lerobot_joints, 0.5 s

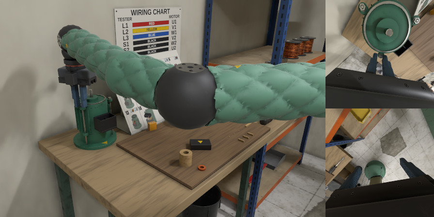R joints 86 53 -61 112 -82 115 -120, 686 -276 1133, 0 0 -100, 0 -100 0, 110. L joints 32 90 -26 71 88 -95 -51, 571 982 973, 0 0 -100, -54 -84 0, 15. Torso joints 583. Base. Camera -301 958 1296, 89 -27 -38, -29 -96 0
{"right_j1.pos": 86.3, "right_j2.pos": 52.6, "right_j3.pos": -60.7, "right_j4.pos": 112.0, "right_j5.pos": -82.0, "right_j6.pos": 115.1, "right_j7.pos": -119.5, "right_grip.pos": 100, "left_j1.pos": 31.5, "left_j2.pos": 90.4, "left_j3.pos": -25.6, "left_j4.pos": 71.4, "left_j5.pos": 88.4, "left_j6.pos": -95.4, "left_j7.pos": -51.5, "left_grip.pos": 14, "t1.pos": 582.9, "forward.pos": 0.0, "left.pos": 0.0, "turn_left.pos": 0.0}

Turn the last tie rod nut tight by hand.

{"right_j1.pos": 86.3, "right_j2.pos": 52.7, "right_j3.pos": -60.6, "right_j4.pos": 112.0, "right_j5.pos": -82.0, "right_j6.pos": 115.1, "right_j7.pos": -119.5, "right_grip.pos": 100, "left_j1.pos": 31.0, "left_j2.pos": 90.6, "left_j3.pos": -25.3, "left_j4.pos": 71.5, "left_j5.pos": 88.9, "left_j6.pos": -95.3, "left_j7.pos": -38.0, "left_grip.pos": 5, "t1.pos": 582.9, "forward.pos": -0.1, "left.pos": 0.0, "turn_left.pos": 0.0}
